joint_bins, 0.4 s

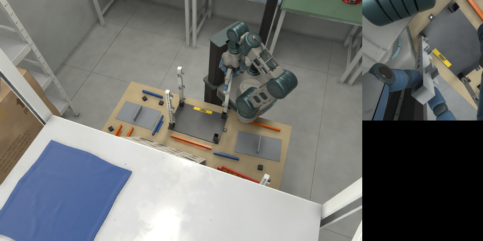R joints 53 122 -34 108 0 107 -27, 15 -144 412, 0 0 -100, -86 -51 0, 13, tips 0 -15 157, 99 0 156, 0 17 157, -109 0 150. Torso joints 589. Base. Camera 626 -888 1481, -44 30 -85, 62 78 -4

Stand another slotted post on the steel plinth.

128 126 127 134 128 123 131 0 128 128 128 128 128 128 128 128 128 128 128 128 128 128 128 128
